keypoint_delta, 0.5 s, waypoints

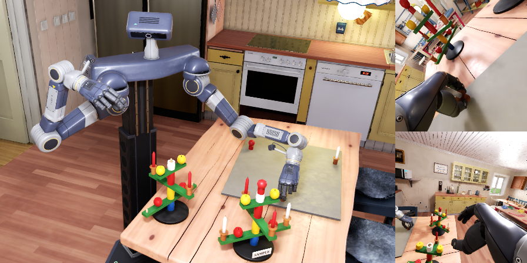R -246 591 1292, 67 74 5, 52 -42 -74, 46, tips 15 16 125, 23 77 126, 6 78 126, -10 40 66, -21 39 59. L 406 1021 1403, 6 100 -3, 42 1 91, 11, tips 16 -35 123, 24 -62 125, 5 -60 124, -9 -40 58, -21 -40 52. Base. Camera 1063, 2 46 89, 100 -4 0

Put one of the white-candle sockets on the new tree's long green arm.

R500500500498502504502498497t500500500m500500500r500501499l500501499 L469406496494500490506500509t500482494i498510497m500509496r499499499l500499499 B500500500
